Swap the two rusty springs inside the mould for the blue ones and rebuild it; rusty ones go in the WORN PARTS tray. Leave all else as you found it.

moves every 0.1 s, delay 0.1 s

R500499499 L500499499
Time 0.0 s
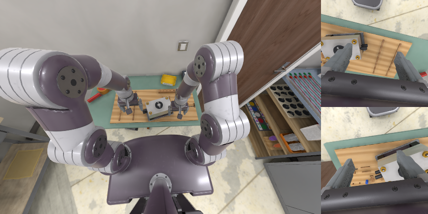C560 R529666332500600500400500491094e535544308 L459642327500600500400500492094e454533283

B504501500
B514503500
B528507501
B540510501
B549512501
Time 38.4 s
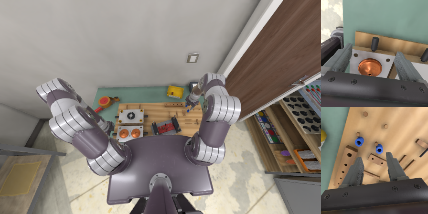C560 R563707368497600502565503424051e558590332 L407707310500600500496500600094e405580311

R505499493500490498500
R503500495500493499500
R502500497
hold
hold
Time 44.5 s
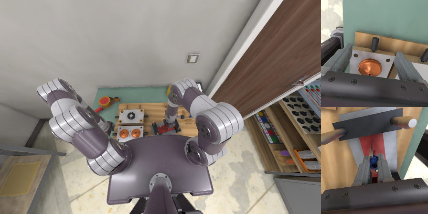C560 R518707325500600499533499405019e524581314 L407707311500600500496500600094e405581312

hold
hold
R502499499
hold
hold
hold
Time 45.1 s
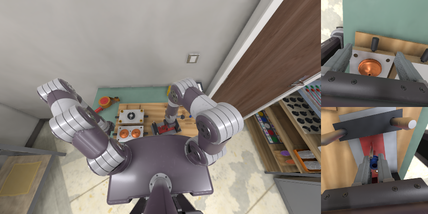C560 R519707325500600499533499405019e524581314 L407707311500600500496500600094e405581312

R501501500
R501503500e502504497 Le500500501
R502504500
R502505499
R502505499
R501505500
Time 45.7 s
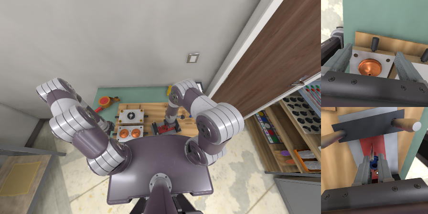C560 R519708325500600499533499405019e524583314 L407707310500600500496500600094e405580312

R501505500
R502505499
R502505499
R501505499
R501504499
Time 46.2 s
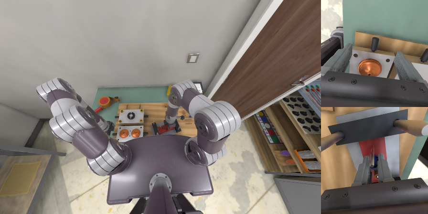C560 R519712325500600499533499405019e524586315 L407707311500600500496500600094e405580312

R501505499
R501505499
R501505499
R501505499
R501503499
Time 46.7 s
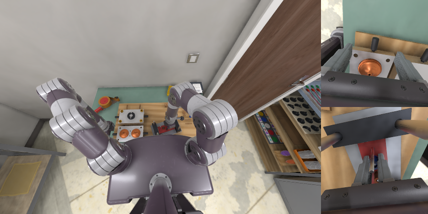C560 R519715325500600499533499405019e524588316 L407707311500600500496500600094e405580312

hold
hold
R501501500501500500540
R501500500501500500540e503502494 Le500500501
R501499499500500500532e502501496
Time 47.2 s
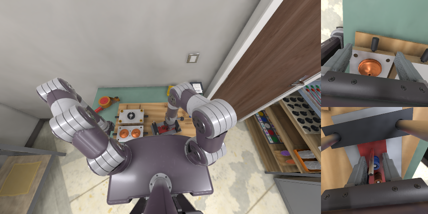C560 R519716325500600500533500405052e524589316 L407707311500600500496500600094e405580312

Re500500499
hold
hold
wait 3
R501498499
R500498499
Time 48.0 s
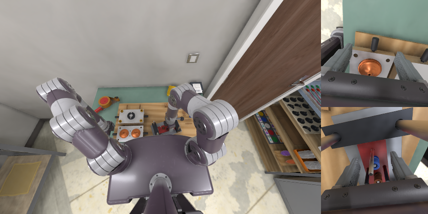C560 R519715325500600500533500405068e524589315 L407707311500600500496500600094e405580312

R494499497e493499503
R488500495e486499505 Le499500500
R484501493e484500501
R482501491e484501496
R484500492e486501495
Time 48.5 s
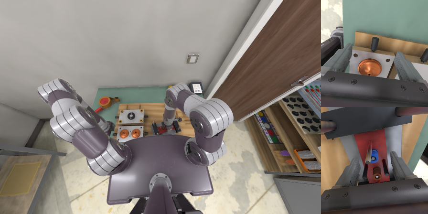C560 R514717324500600500533500405068e519590315 L407708311500600500496500600094e405582312

R488500494e488501497 Le500500499
R494500496
hold
hold
R501499500500500500460
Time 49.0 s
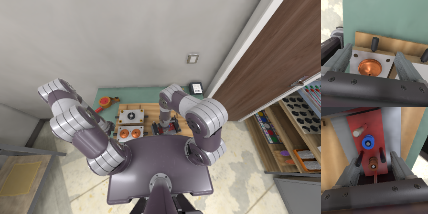C560 R509717321500600500532500405068e514590314 L407708311500600500496500600094e405582312

R501499500500500500460
R501499499500500500460
R501500499500500500462
hold
hold
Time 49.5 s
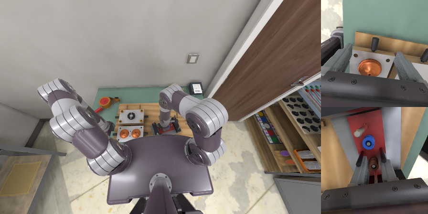C560 R509717321500600499532499405026e514590314 L407708311500600500496500600094e405582312

R501499498
hold
hold
hold
R501490499e505492494
R501480499e509483489
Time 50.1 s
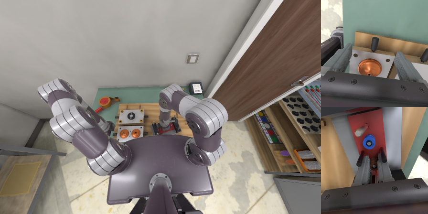C560 R509716321500600500532499405019e514590314 L407708310500600500496500600094e405582312

R501472499e509475488 Le500500500
R501465499
R501456500500501500500
R502451502500502500500
R506460511500508501500
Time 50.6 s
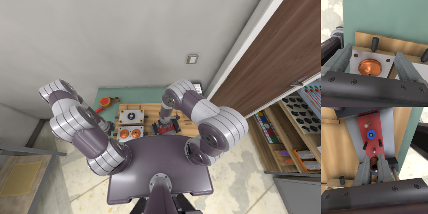C560 R508701322500600500532500405019e519576307 L407709311500600500496500600094e405583312

R509474520501514502500
R511488526502517502500
R511497528503518502500
R511500527503518503500
R511500527503518503500
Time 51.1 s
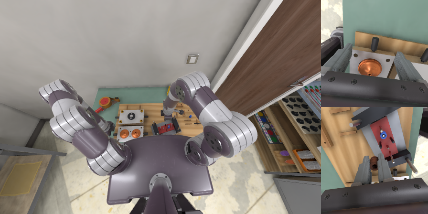C560 R513689334496600504504504400019e526567307 L407709311500600500496500600094e405583312

R512500527503519502500
R512500526503519502500
R512501527503518502500
R511500527504518503500
R511500527503518503500
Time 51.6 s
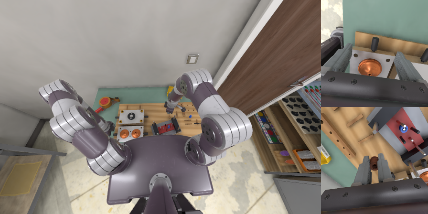C560 R518689349494599510469508405019e531570313 L407709311500600500496500600094e405583312

R512500526503518502500
R512500526503518502500
R511500526503518503500
R511500526503518503500
R512500527503518502500
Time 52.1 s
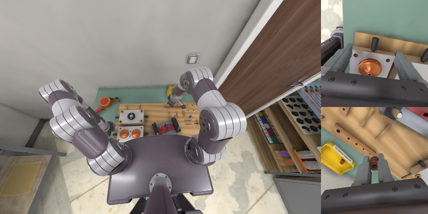C560 R524690364493598517438510422019e535573320 L407709310500600500496500600094e405583312

R512500527503518502500
R512500526503517502500
R512499526503517503500
R512499526503518503500
R512500526503518502500
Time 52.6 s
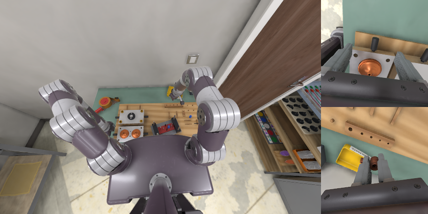C560 R530690380496597524415509448019e538577326 L407709310500600500496500600094e405583312

R512500526503518502500
R511501526503518503500
R511504525503518503500
R512506526504518502500
R512508526504518502500
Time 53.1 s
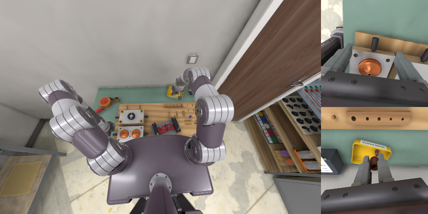C560 R536692395500596529402506481019e540584332 L407709310500600500496500600094e405583312

R512513525503518502500
R512517525503517502500
R511523523503516502500
R509528519503514502500
R507530514502510502500
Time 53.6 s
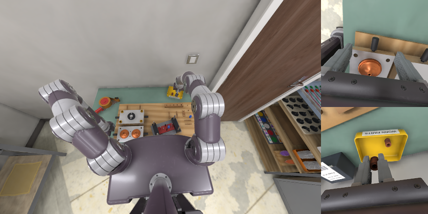C561 R542702409507595532401502514019e541599338 L407709310500600500496500600094e405583312

R505530509502507501500
R503529505502504501500
R502529503501502500500
R501527501501501500500
R500526499
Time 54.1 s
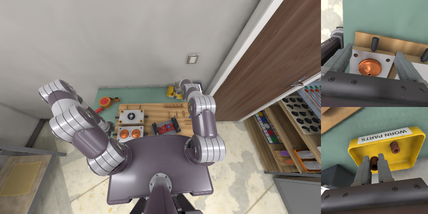C561 R544719413509594532403500525019e542618341 L407709310500600500496500600094e405583312

R500520498
R500513498
R500505499
R500501498
hold
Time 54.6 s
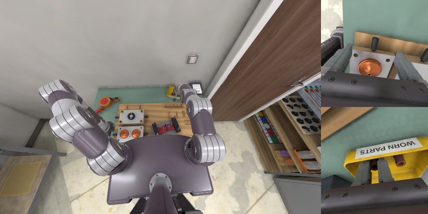C561 R544727413509594533403500525019e542628341 L407709310500600500496500600094e405583311

hold
hold
hold
R501499499500500500517
hold
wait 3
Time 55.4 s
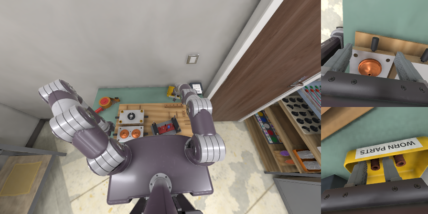C561 R544727413509594533403500525036e542628341 L407709310500600500496500600094e405583312

R500498499
hold
R500498499
R501493499
R501484499
R501474497500498500500
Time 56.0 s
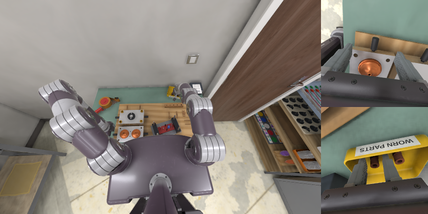C561 R544725413509594533403500525036e542627341 L407709310500600500496500600094e405583311

R502463496500495499500
R503465493499490498500
R504476490498485498500
R505486489498483497503
R506491489498482497500
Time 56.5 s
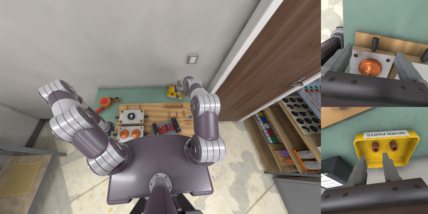C560 R545711411506594534401502510036e543609341 L407709310500600500496500600094e405583312

R506495489498482497500
R505497489498483497500
R505498488498483497500
R505498488499482497500
R505499488499482497500
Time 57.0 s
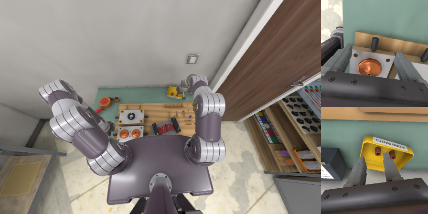C561 R548708404500595531404509473039e547602340 L407709310500600500496500600094e405583312

R505500488498482497500
R505500489498482498503
R505500489498482497500
R505500489499482497500
R505499488499482497500
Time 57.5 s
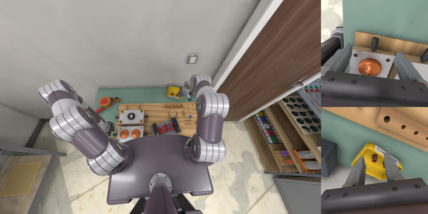C561 R550708399495596528419512442042e550600338 L407709310500600500496500600094e405583312

R506500487498482497500
R506500488498482497500
R505500488499483497500
R505500488499483497500
R505499488498482497503
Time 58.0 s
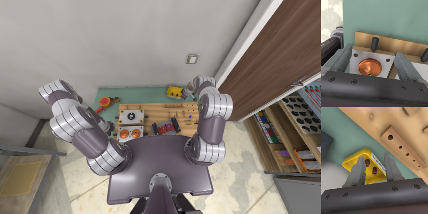C560 R553709393491597523444514418042e553599335 L407709310500600500496500600094e405583312

R505500488498482497500
R506500489499483497500e504502494
R506500488499483497500
R506499488498482497500
R506499488498482497500
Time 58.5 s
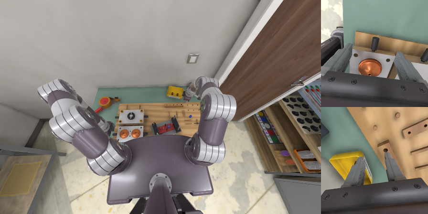C561 R555708387490598518472514405045e555598333 L407708310500600500496500600094e405582311

R505500488499482497503
R505500488499483497500
R506500488498483497500
R506500488498482497500
R506499488499483498500
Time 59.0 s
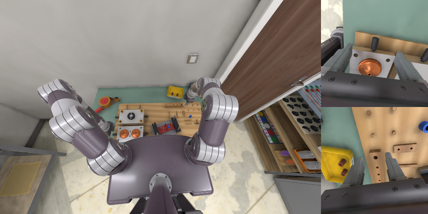C560 R558708380491599511511512401048e557597331 L407708310500600500496500600094e405582312

R506499488499483497500
R506500488498483497500
R506500488498482497500
R506500488499482497503
R506500488499483497500
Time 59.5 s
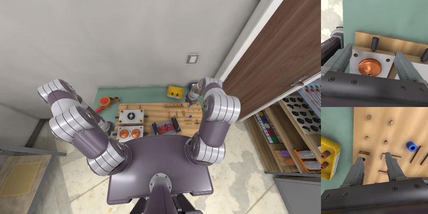C560 R562708374493600505544508411048e558596330 L407708310500600500496500600094e405582312

R506500488498483497500
R506499489498482497500
R506499489499483497500
R505500489499485497500
R505500491499487498500
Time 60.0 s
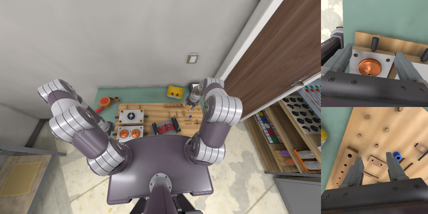C560 R565708368498600501571502430051e558594329 L407708310500600500496500600094e405582312

R504500493499489498500
R503499495499493499500
hold
hold
R500500499
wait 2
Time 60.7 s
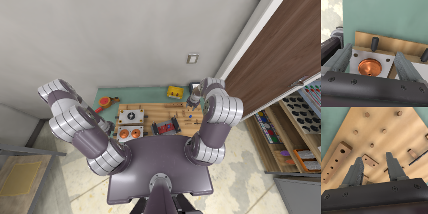C560 R566709366500600500580500440051e558594328 L407708310500600500496500600094e405582312

hold
R500499499
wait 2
R502499492
R503499484
R506499475
R508500469
R506500472
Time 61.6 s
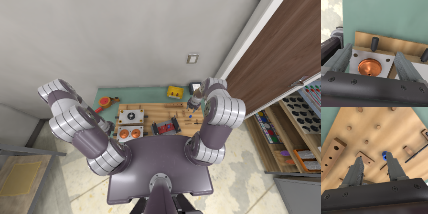C561 R567709360500600500580500440051e559591325 L407708310500600500496500600094e405582311

R504500480
R503500490
hold
hold
R500499499
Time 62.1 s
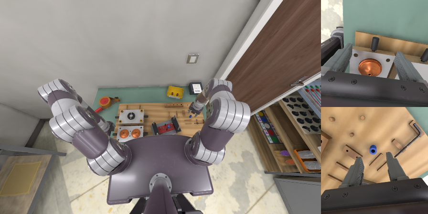C560 R569709351500600500580500440051e561589322 L407708311500600500496500600094e405582312

R500501499500500500490
R500509500
R501518502501500500490
R501526503
R501531502
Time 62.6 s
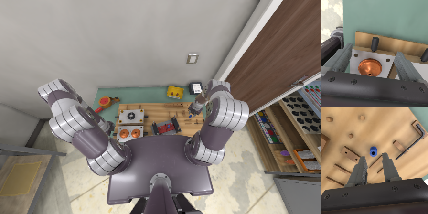C560 R569713352500600500580500440036e562593324 L407708311500600500496500600094e405582312

R500526500
R500517499
R500507499
R500501498500500499500
R501499499
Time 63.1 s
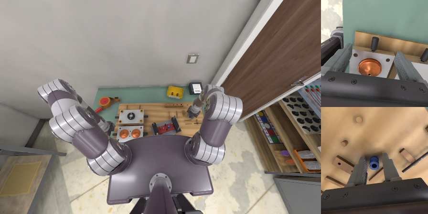C561 R569725352500600500580500440036e562603326 L406708310500600500496500600094e405582311

R500499499500500500465
hold
hold
hold
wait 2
R501490500e499495494
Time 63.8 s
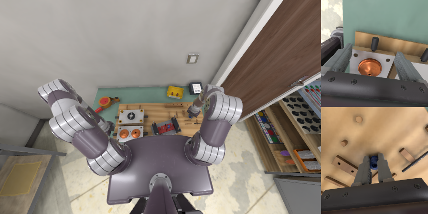C560 R569725352500600500580500440019e562603326 L407708310500600500496500600094e405582312

R501478500e498483493 Le500500499
R500464499
R499453497
R494448495500501500500
R488448493499503500500
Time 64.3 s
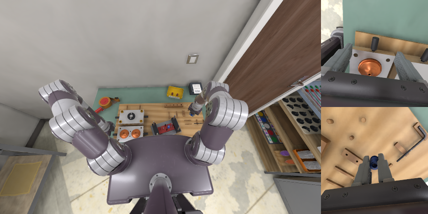C560 R569711352501600501580500440019e561591322 L407709310500600500496500600094e405582311

R476455487499507501500
R465464482499510501500
R457477478499512501500
R453488476499513501500
R451496475499513501500e474492484
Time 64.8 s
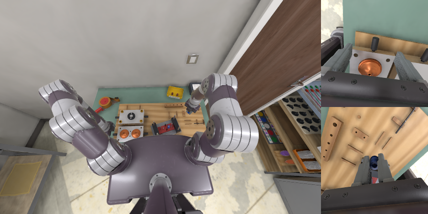C560 R555689345501600501571500429019e551571311 L407709311500600500496500600094e405582312

R450499474499514501500e473497485
R450500473500514502500
R450500473500514502500
R450500473499514501500
R451502474499513501500
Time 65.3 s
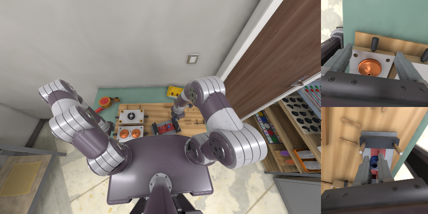C560 R528688332501600501550500413019e536568303 L407709311500600500496500600094e405582312

R457513477499512502500
R466525481499510502500
R481534489500506502500e474524516 Le500500499
R494537496
R500531499
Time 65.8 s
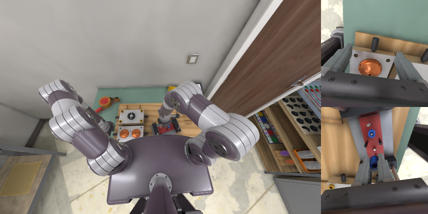C560 R508698322501600500533500405019e521575304 L407709311500600500496500600094e406582312

R501522499
R501511498
R501503498
hold
hold
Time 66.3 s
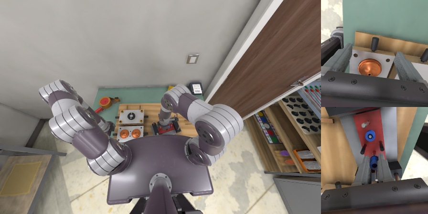C560 R508709321500600500532500405019e518584308 L407709311500600500496500600094e406582312

hold
hold
R502499499
R502499499
hold
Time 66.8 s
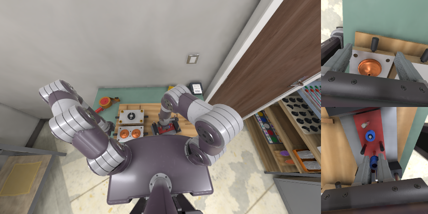C560 R508709321500600500532500405019e518584308 L407709311500600500496500600094e406583312

hold
R501500500
R501502500
R501504499
R502505499
R502505499
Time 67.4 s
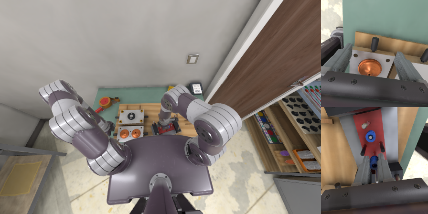C560 R508710322500600500532500405019e518585308 L407709311500600500496500600094e406583312

R501505499500500500500
R501505499
R501504500
R502504500
R502505499
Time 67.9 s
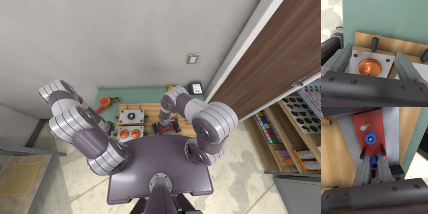C560 R508713322500600500532500405019e517588309 L407709311500600500496500600094e406583312

R501505499
R501505499
R501505499
R501504499
R501504499
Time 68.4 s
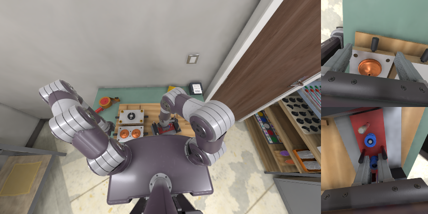C560 R508716322500600500532500405019e517591310 L407709311500600500496500600094e406583312

R501504499
R501502499
hold
hold
R501500499500500500517
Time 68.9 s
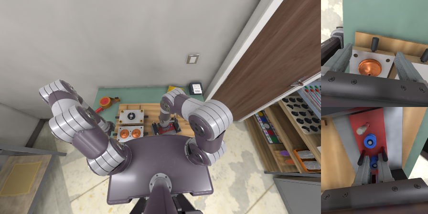C560 R508718322500600500532500405019e516592311 L407709311500600500496500600094e406583312

hold
hold
R501498499
hold
R501497499
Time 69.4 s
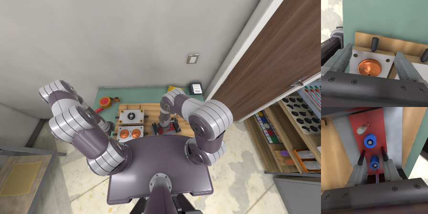C560 R508717322500600500532500405036e516592310 L407709311500600500496500600094e406583311

R501490499
R502481499
R502468498
R502457498
R501452499
